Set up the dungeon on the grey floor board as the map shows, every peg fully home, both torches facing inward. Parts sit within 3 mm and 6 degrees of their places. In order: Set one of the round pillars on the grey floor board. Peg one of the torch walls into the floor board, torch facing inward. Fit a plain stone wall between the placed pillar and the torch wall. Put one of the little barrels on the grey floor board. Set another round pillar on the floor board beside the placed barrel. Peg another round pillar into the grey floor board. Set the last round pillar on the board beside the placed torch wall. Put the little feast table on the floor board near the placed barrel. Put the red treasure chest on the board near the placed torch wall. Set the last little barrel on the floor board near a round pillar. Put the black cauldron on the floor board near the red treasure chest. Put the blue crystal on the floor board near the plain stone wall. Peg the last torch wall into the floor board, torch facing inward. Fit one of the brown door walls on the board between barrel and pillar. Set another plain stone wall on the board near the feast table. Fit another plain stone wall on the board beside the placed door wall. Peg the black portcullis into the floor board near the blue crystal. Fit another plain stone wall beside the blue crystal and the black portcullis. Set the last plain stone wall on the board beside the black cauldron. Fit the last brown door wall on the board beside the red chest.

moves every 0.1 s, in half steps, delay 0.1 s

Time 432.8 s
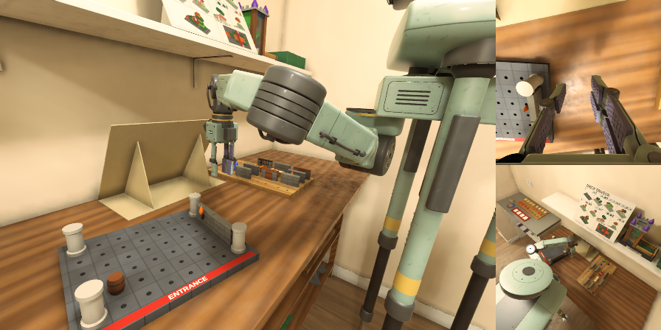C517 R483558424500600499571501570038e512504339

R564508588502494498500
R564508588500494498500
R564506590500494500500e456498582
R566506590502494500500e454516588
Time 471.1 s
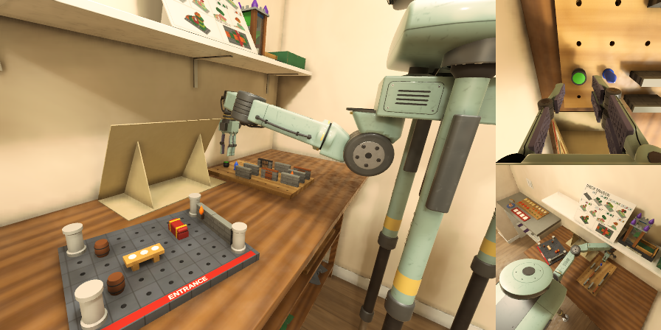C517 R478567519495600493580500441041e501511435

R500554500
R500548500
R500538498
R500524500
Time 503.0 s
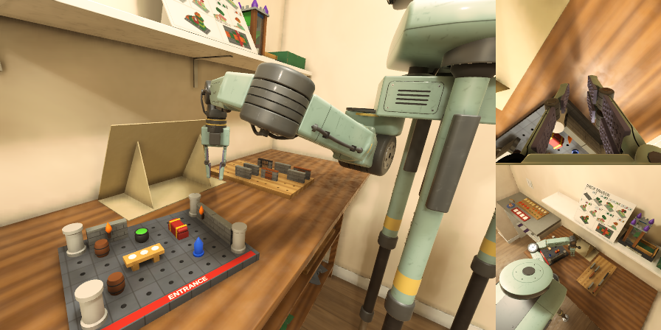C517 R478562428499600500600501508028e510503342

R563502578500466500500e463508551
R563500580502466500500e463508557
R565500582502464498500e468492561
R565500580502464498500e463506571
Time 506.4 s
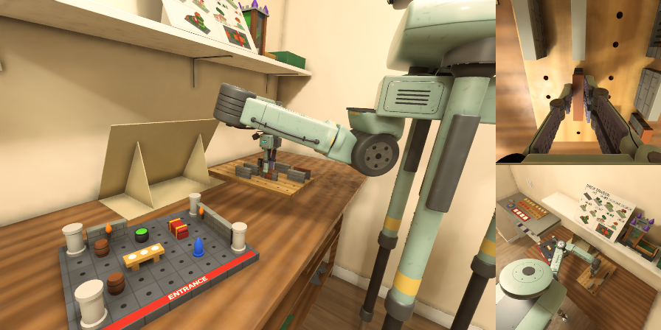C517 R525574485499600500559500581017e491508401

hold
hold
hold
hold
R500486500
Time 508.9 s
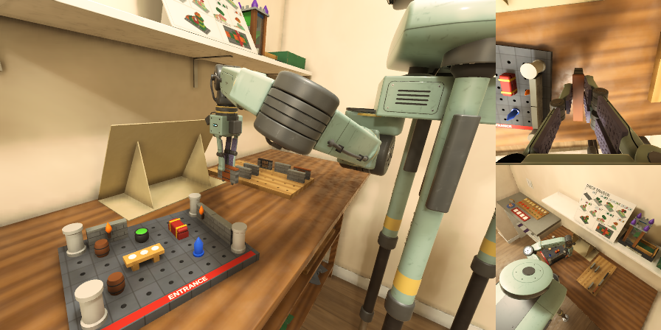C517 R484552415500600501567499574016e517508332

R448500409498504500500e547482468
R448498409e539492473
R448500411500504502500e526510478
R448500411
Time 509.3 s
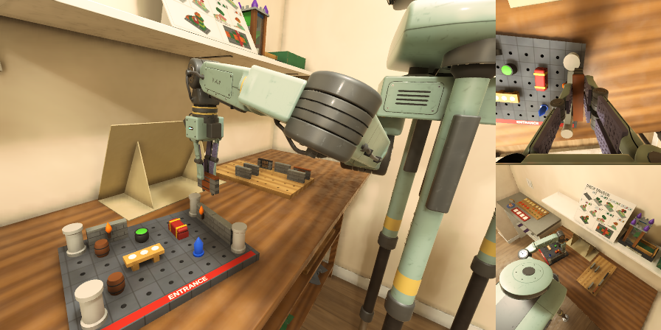C517 R472552394500600501569499572016e527507324

R448500409498504500500
R448500413e515490493
R446500409498504500500e516476497
R448498409
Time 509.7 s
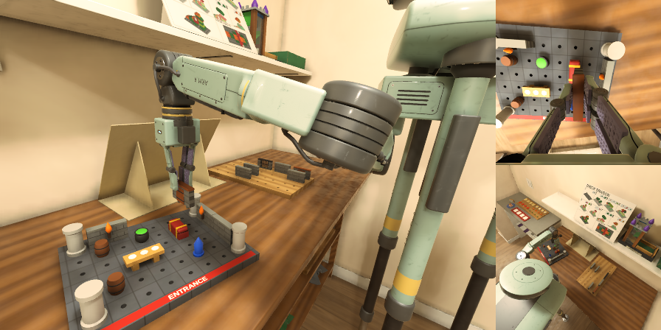C517 R460552375501600501571499570016e531509321

R448500411500502502500
R446500411500504502500
R448500413498504502500
R448502413498504502500
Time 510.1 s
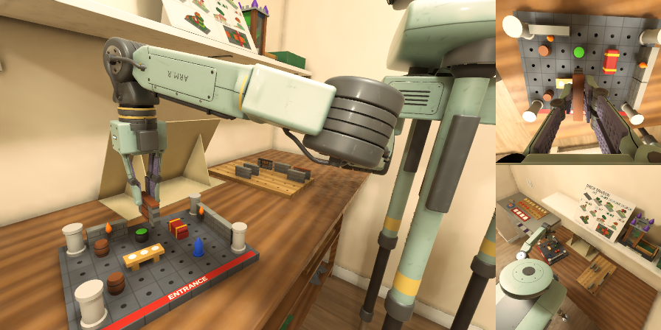C517 R448552354501600501573499568016e531508321

R448504415
R455506426498502502500
R463508442498502502500
R475510464498502502500
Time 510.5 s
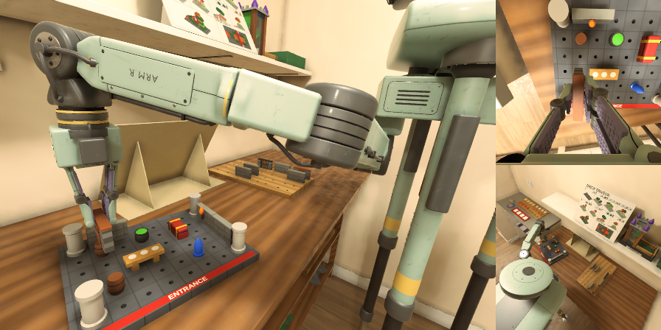C517 R438553335501600501574499567016e525510324

R484512478
R493508491
R498502500
hold
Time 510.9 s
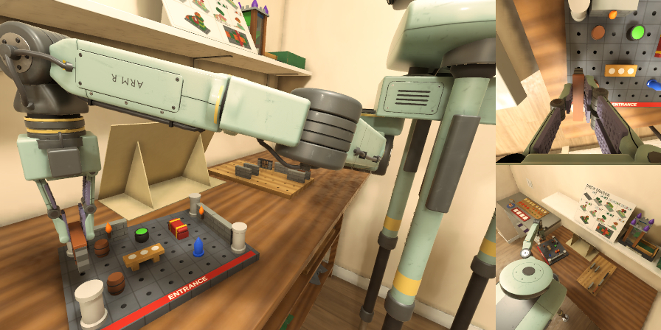C517 R434555329500600500575500566016e523511326

hold
hold
R500516502
R498532500
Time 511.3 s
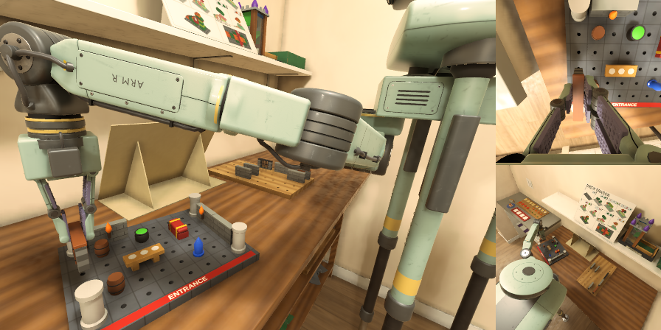C517 R434555330500600500575500566016e523511326

R498552500
R500560500
R500556500
R500540500
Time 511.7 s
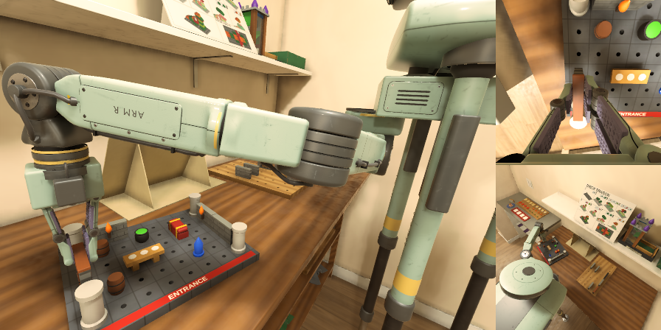C517 R434567329500600500575500566016e523516324

R500530500
R500524500
R500516500
R500520500
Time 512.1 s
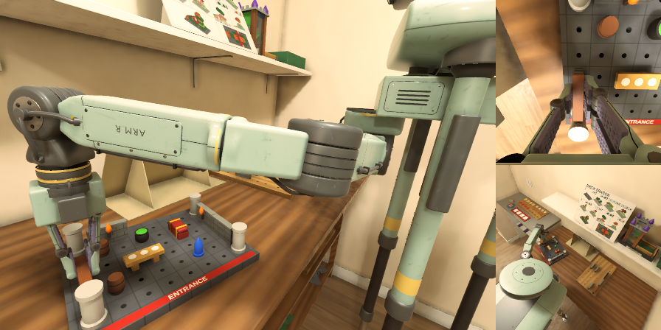C517 R434573330500600500575500566016e523520324

hold
hold
R500504500500500500510
R500504500500500498508
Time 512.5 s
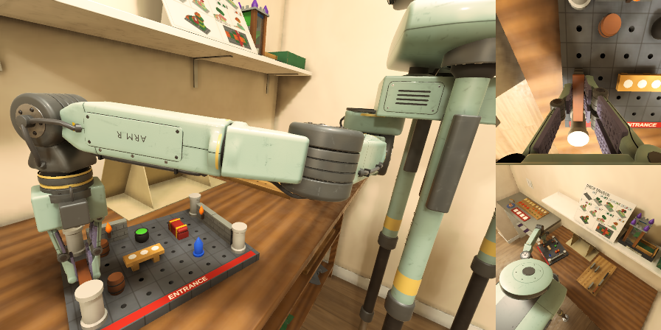C517 R434574329499600500575501566016e524521323

hold
R498500502500500500500
hold
hold
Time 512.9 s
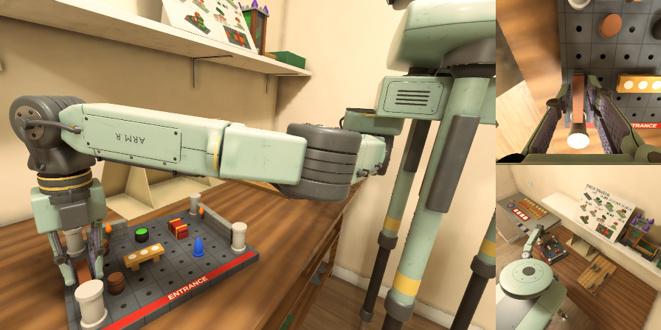C517 R434575330500600500575500566024e524521323

R500492498
R500480498
R502462504
R507444515
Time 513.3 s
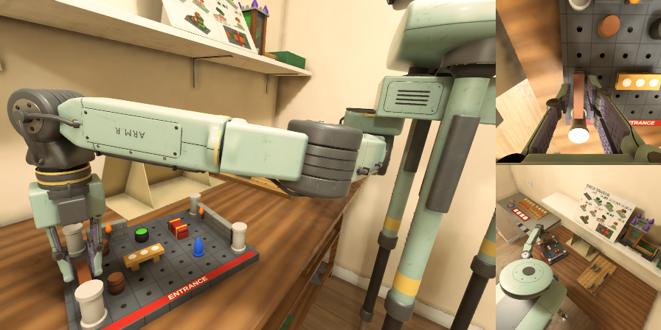C517 R434572329500600500575500566024e524520323

R519446536500498500500
R536464564
R549484583500496500503
R556494588500496498503
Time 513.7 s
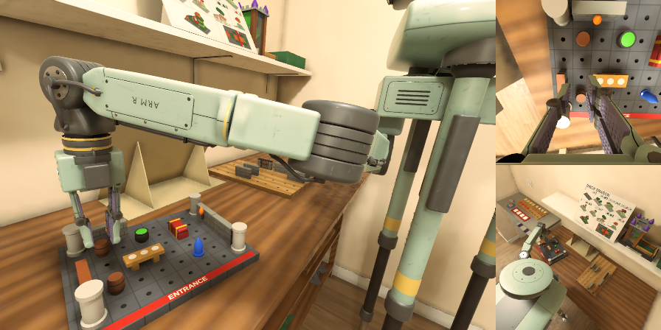C517 R439562340499600500574501567024e527514322

R560498588502496498500
R563500582
R567502578502496498500
R569502579
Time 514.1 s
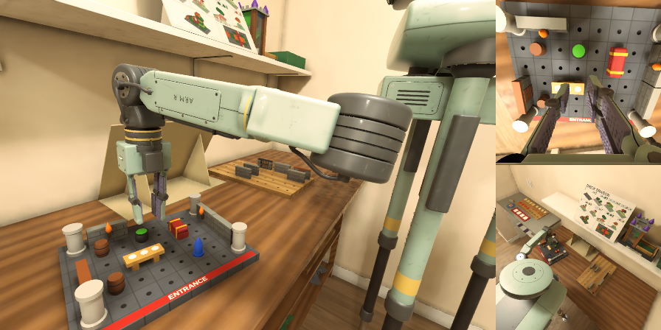C517 R453562358499600500572501569027e533512319

R571500579500496498500
R571500577500496498500
R575502577502496498500
R574502573502496498500
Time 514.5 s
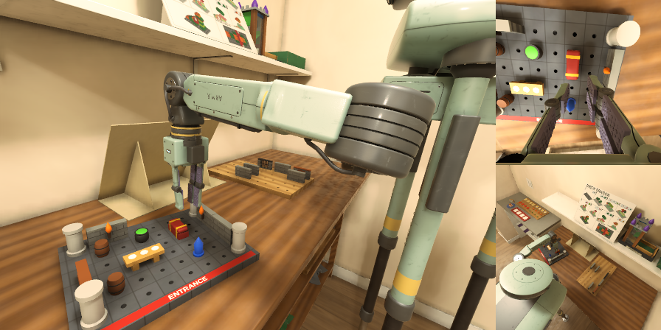C517 R469562375499600499570501571027e537510317

R572500573e500496500
R575500577502496500500
R573502577
R571500577502496498500
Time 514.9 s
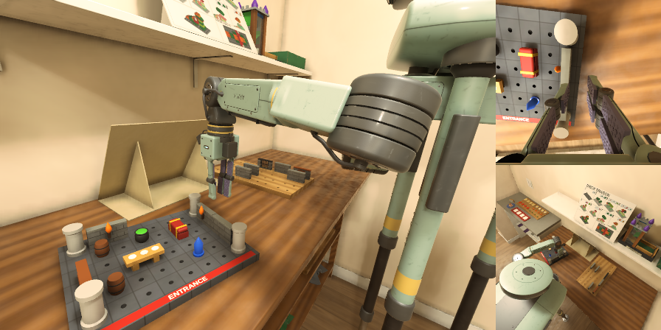C517 R486562391499600500568501573027e538508317

R567500578
R563500582500496498500
R558500586
R554500591502498498500e435492550
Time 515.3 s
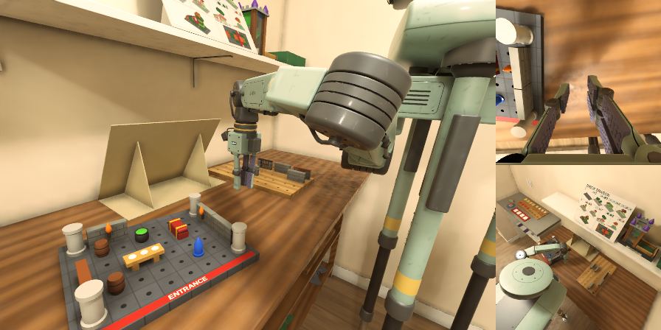C517 R500562408499600499566501575027e532502322

R545500597502496498500e418508563
R537502600502496498500e419496577
R525502603e417500591
R515500604502496500500e419512597
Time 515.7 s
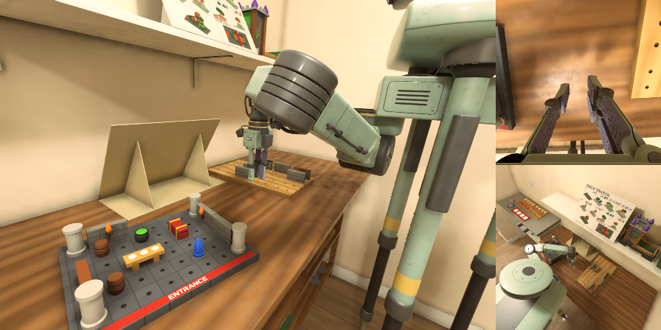C517 R510562429500600499564501577027e516500337

R502500605e430504604
R493500602500496500500
R483500601502496500500e450512602
R477500602502496500500e453532600
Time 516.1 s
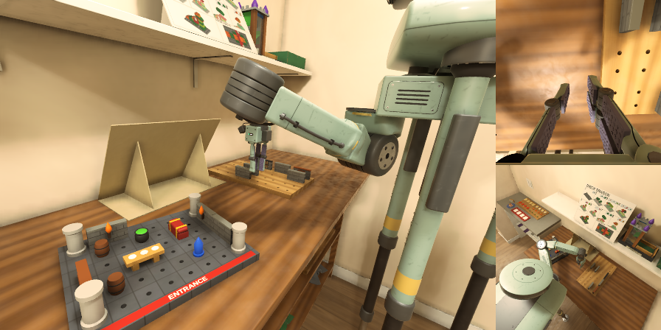C517 R510562452500600499562501578027e501500360

R469504600e465522597
R465504597502498500500e477508594
R463504591502496502500e484506585
R467508575e492506570
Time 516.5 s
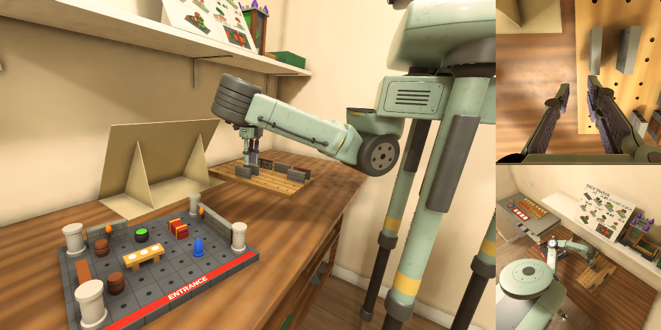C517 R504563474501600499560500580027e493504382

R475510554
R483510535
R490508517
R495504506502498500500
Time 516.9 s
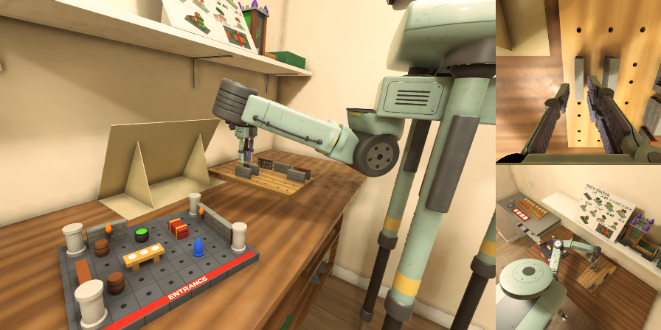C517 R500565485500600499559501580027e492505395

hold
hold
hold
R498514500
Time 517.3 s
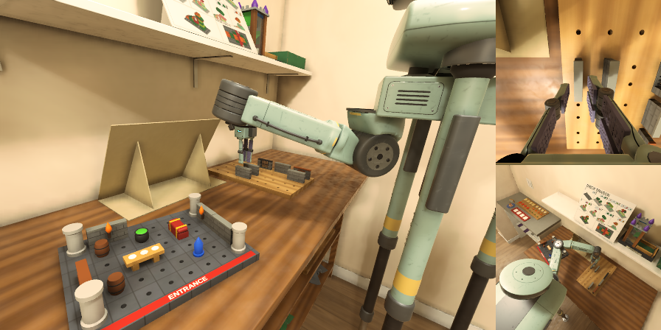C517 R499565485500600500559500581027e492506395

R498530500
R500540500
R500542500
R500532500
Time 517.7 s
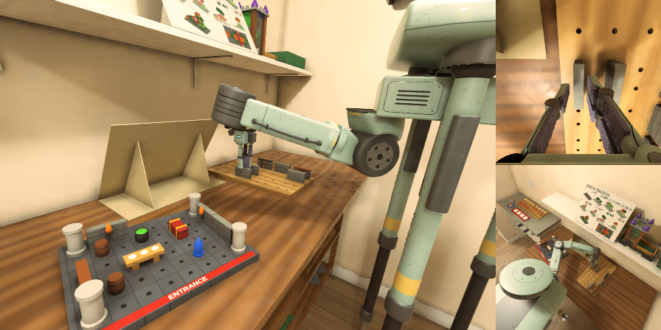C517 R499572485500600500559500581027e491508395

R500518500
hold
hold
R500500500500500500473
hold
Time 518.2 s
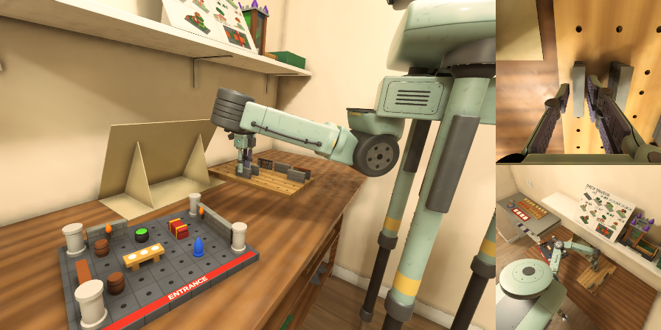C517 R499575485500600500559500581027e490510395

hold
hold
hold
hold
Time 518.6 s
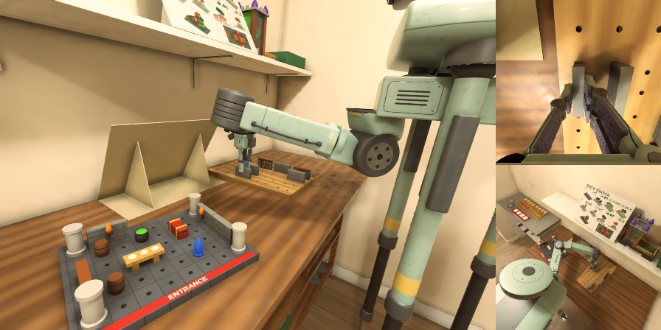C517 R499575485500600500559500581015e490510395

hold
hold
hold
hold
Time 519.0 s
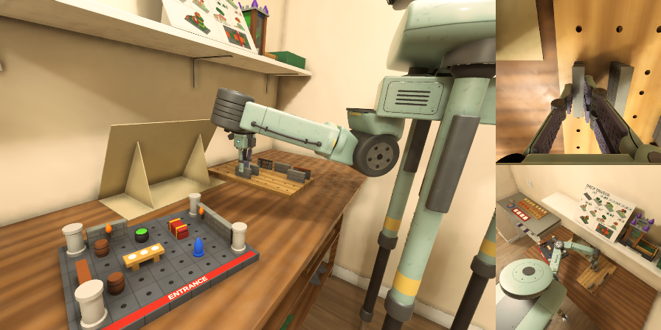C517 R499575485500600500559500581014e490510395

R500486500
R500468500500502500500
R503446494500508500500
R505428486500516500500
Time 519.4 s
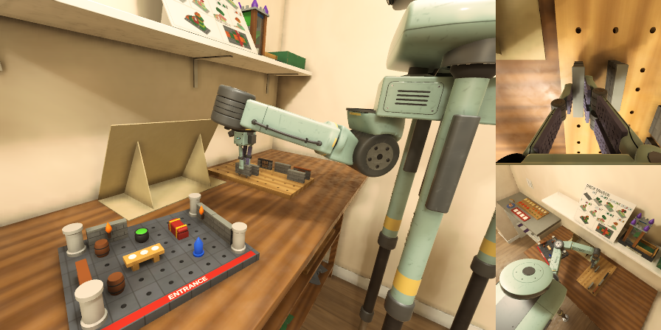C517 R499571485500600500560500580014e491509395

R506422460500524500500
R502430432498530500500
R494454409498532500500
R489480399498532498500
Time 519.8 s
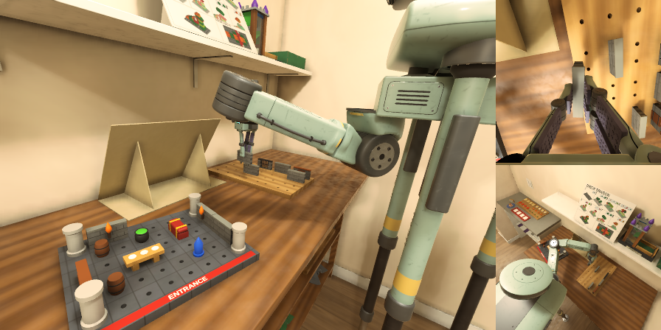C517 R500555474499600501574500567014e493502386

R486494392498532498500e516526397
R482500392498532500500
R478502390498532500500
R476502391498532500500e543514400
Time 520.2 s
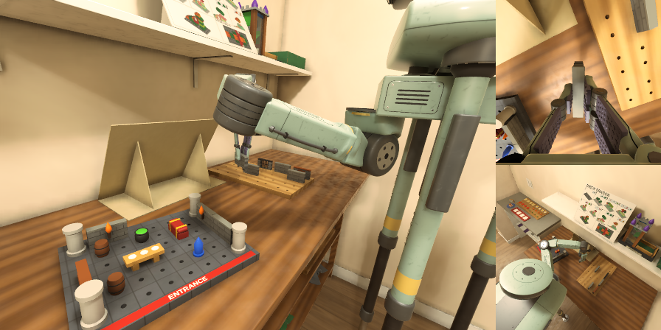C517 R496553451499600500588500547014e497506364

R474502393500532500500e555502405
R474500391498534500500e559506407
R472500393498534500500e566496416
R471500397498532500500e565502424
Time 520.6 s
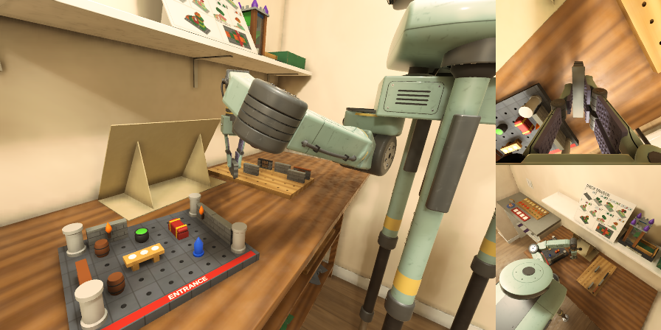C517 R490553427500600501597500523014e508509342

R470500393498532500500e569502430
R468500393498532500500e570500436
R469500397498532500500e569492448
R467502397498532500500e566492456
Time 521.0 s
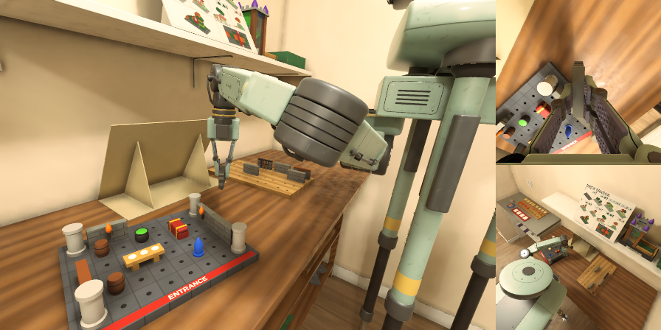C517 R483553404500600500600500499014e523509326

R466500394500534500500e558506461
R466498394500534500500e555502467
R466500394498532500500e551494475
R466500394498532500500e540502480
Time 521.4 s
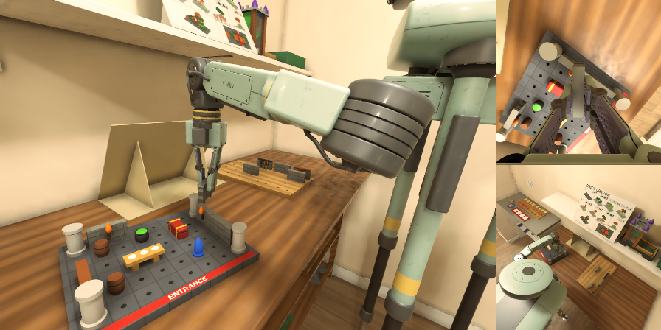C517 R476553381500600501597500474014e536509317

R465500396498534502500e534498485
R465500398498534502500e533488489
R465500398498532502500e521498492
R465500398500532500500e511512493
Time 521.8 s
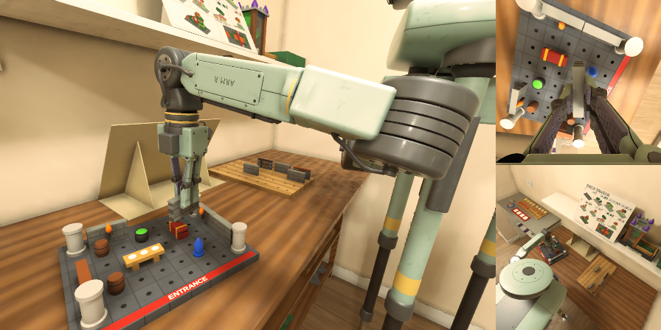C517 R468553357500600500587500451014e545508314

R465502396500534500500
R465504400498532502500
R470506413498528502500e496504500
R474508429498524500500e495484506
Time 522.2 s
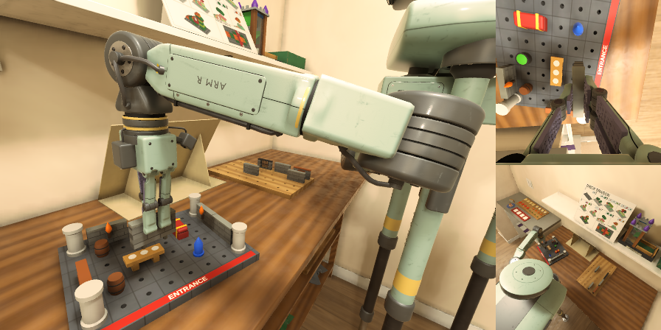C517 R460554335500600501573500432014e546511312

R482510454498514500500e497484506
R490512475498508502500
R495508491
R498502498
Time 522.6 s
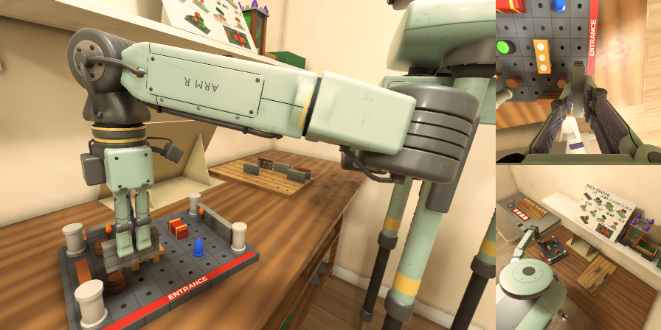C517 R457557326500600500566500425014e545510313

hold
hold
R498514500
R498532500
R500552502
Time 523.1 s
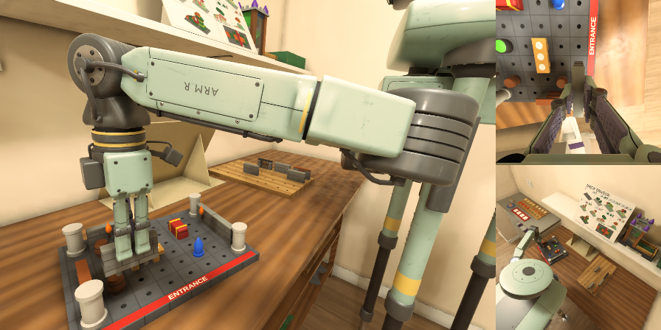C517 R457559326500600500566500425014e545511313

R500560502
R500552500
R502542500
R500530500
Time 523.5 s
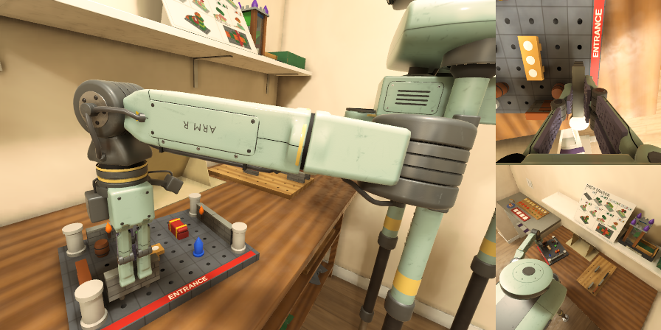C517 R457571326500600500566500425014e546516311

R500522500
R500518500
R500516500
hold
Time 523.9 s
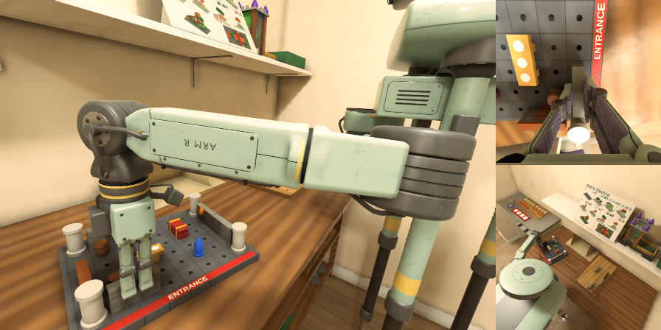C517 R457575326500600500566500425014e546519311

hold
R500504500500500500510
R500504500500500500509
hold
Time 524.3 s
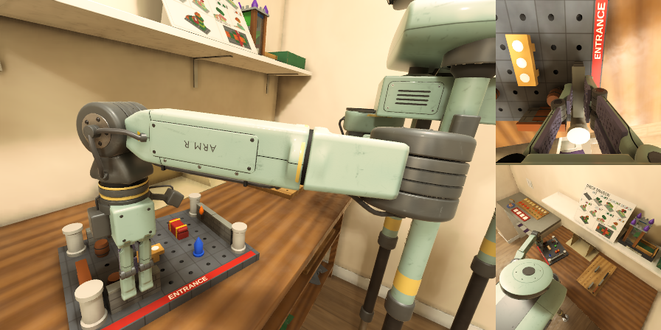C517 R457576326500600500566500425016e546519311

hold
R500492500
R498478500
R500458502500498500500
